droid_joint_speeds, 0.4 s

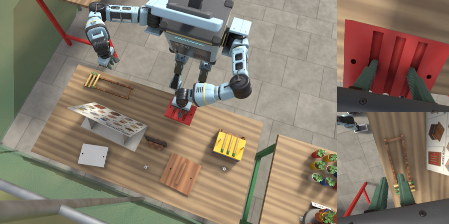R joints 131 74 -93 112 -76 106 -50, 396 -398 319, 0 0 -100, 100 0 0, 20. L joints 123 20 -117 102 -82 64 75, 459 68 136, 5 -2 -100, -4 -100 2, 56. Torso joints 471. Base. Camera 946 215 1540, -30 -15 -94, -35 94 -3

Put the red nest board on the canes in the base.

[0.01, 0.00, 0.01, 0.00, 0.00, 0.01, 0.00, 0.82, 0.28, 0.54, -0.05, 0.17, 0.04, 0.11, -0.40, 0.58, -0.002, 0.000, 0.000, 0.000]
